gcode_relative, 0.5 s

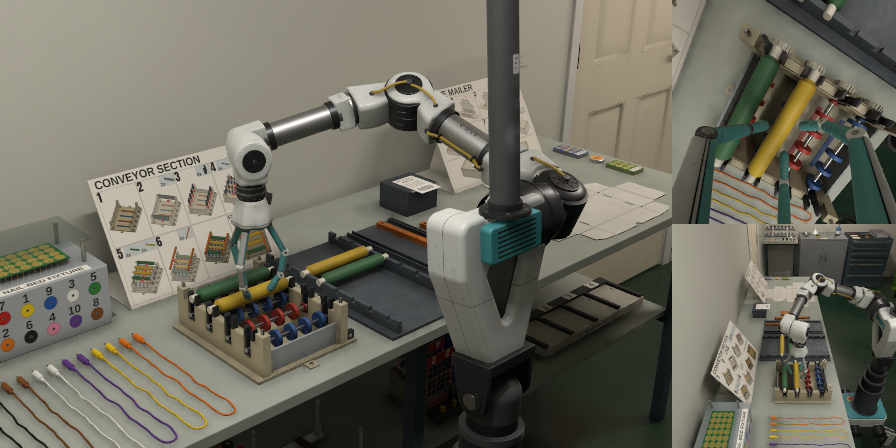R 526 153 103, 0 0 -100, -100 -1 0, 52, tips 0 -33 199, 28 16 199, -28 16 199. Base. Camera -959 1253 1033, 69 -61 -39, -66 -75 1

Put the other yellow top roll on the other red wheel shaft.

G91 G1 X29.5 Y-111.2 Z20.0 A0.1 B-0.1 C0.0 S52.6
